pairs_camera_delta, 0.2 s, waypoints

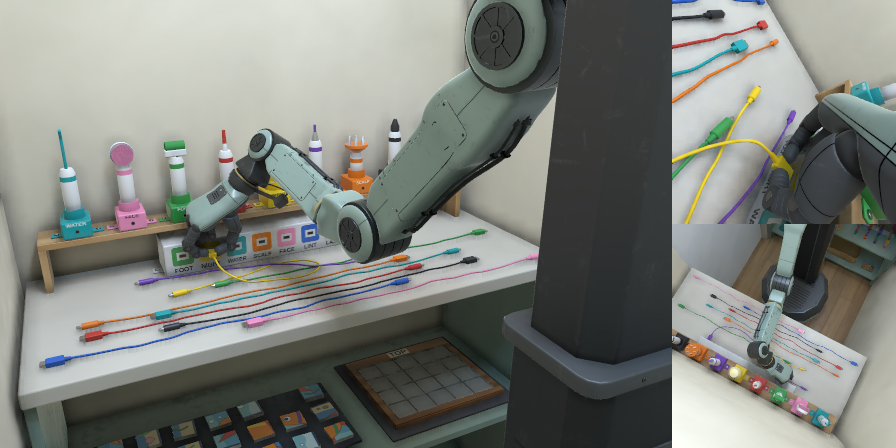R -267 64 1255, -16 79 60, -88 17 -45, 3, tips 27 40 129, 24 71 130, 8 54 76, -13 52 67. Base. Camera 533, -2 -94 -35

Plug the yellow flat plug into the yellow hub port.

position x=+1 y=+1 z=+1 rotation rx=-0.5 ry=+0.7 rz=+0.2 grip=+3 thumb thumb_x=+0 thumb_y=-2 thumb_z=+0 index index_x=+0 index_y=+1 index_z=+0 middle middle_x=+0 middle_y=+0 middle_z=-1 ring ring_x=+0 ring_y=+0 ring_z=+0 | base forward=+0 left=+0 turn_left=+0.0
